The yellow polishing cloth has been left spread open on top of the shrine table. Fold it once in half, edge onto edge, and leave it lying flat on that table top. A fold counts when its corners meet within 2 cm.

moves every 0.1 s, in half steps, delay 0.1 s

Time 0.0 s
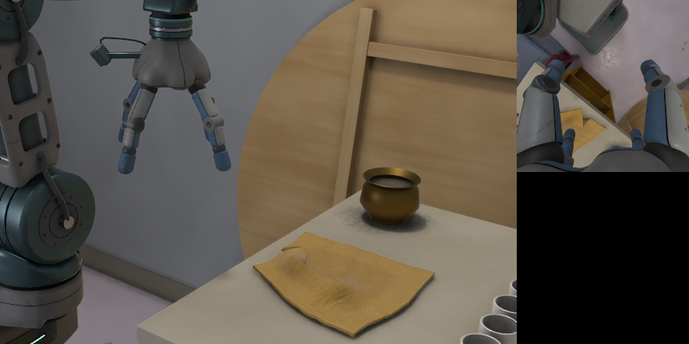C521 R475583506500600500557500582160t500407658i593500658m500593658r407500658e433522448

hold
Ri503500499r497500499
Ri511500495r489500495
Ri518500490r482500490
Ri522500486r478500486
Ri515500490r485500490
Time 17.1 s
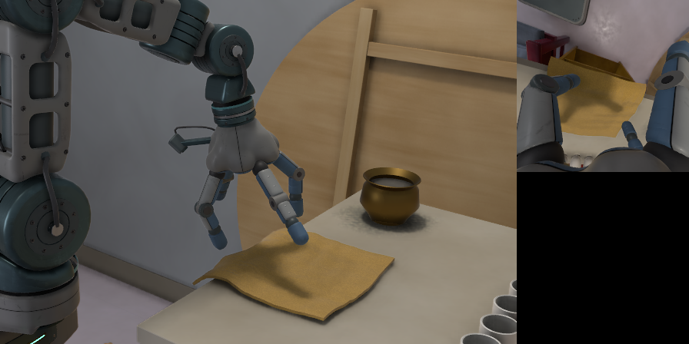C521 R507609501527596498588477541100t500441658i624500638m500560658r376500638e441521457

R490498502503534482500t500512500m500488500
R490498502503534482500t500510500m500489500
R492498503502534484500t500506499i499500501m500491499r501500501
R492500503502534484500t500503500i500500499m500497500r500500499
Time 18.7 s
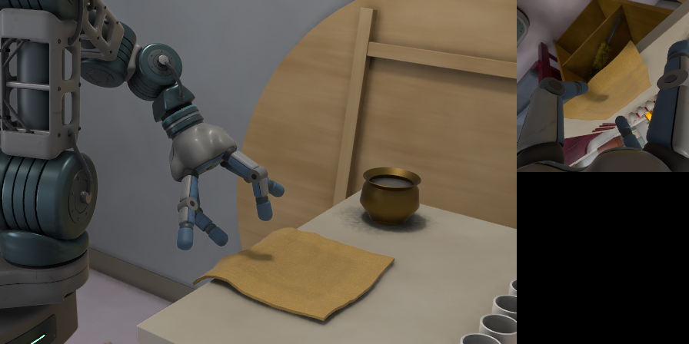C521 R501611503553577464564436457074t500453657i625500638m500546657r375500638e440522481

hold
R501500498
hold
Rt500511501i494500505m500514501r506500505
Rt500507504i488500510r512500510
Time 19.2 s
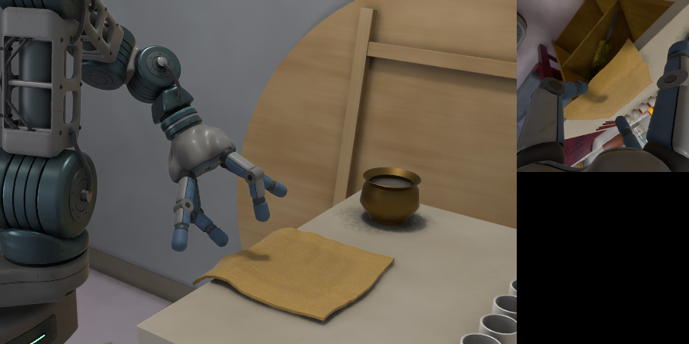C521 R501612503553577464563436456074t500456658i624500638m500549658r376500638e440522481

Rt500507503i488500509m500514500r512500509
Rt500508502i488500509m500514499r512500509
Rt500512500i489500507m500514499r511500507
Rt500513499i490500506r510500506
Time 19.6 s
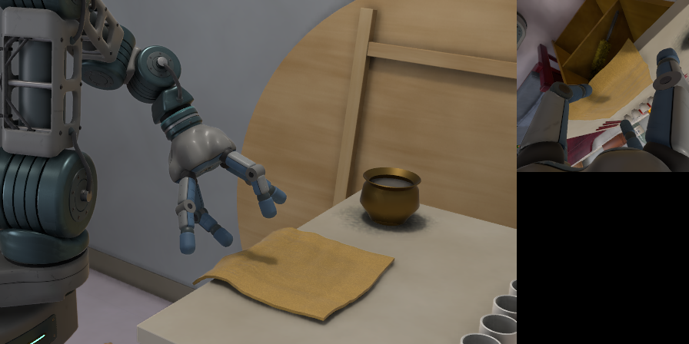C521 R501612503553577464563436456081t500465661i611500648m500565658r389500648e440522481

Rt500514498m500508500
Rt500514497i494500503m500506500r506500503
Ri495500502m500505500r505500502
Ri495500502m500505500r505500502
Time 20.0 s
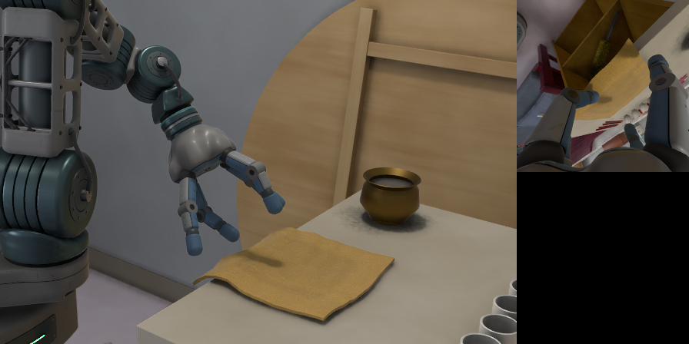C521 R501612503553577464563436456072t500484658i601500654m500576657r399500654e440522481

Ri496500502m500505500r504500502
Rt500501500i496500501m500504500r505500501
Ri496500501m500504500r504500501
R494506504497500497500m500503500r504500501
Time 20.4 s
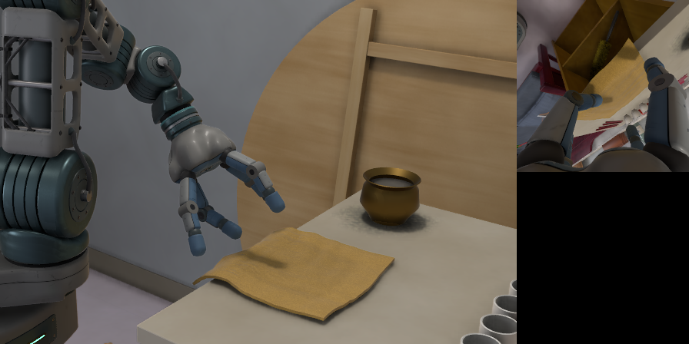C521 R501612503553577464563436456075t500486658i596500656m500580657r405500656e440522481

R482516512493502491500i496500501r505500501
R473526519488502486500i495500501r505500501
R469536522489500485500i495500501m500501500r505500501
R475544518491500485500i495500501r505500501e492524570
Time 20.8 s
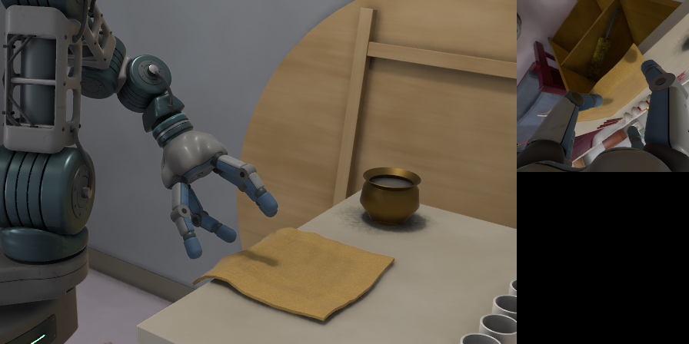C521 R497615505558570459558429459077t500486658i591500657m500583657r410500657e438524493

R482550512492500488500i495500501r505500501e494530560
R490544504494500493500i495500501r505500501e496528546
R495522502i495500501r505500501
Ri495500500r505500500
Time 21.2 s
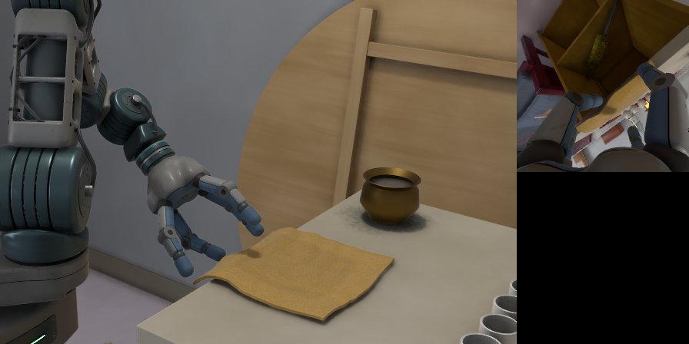C521 R493625508563563455552423463078t500486658i585500658m500583657r416500658e437529503

Ri496500500r504500500
R500500500i496500500r504500500
R503510499i495500500r505500500
R505526498501498503500i495500500r505500500
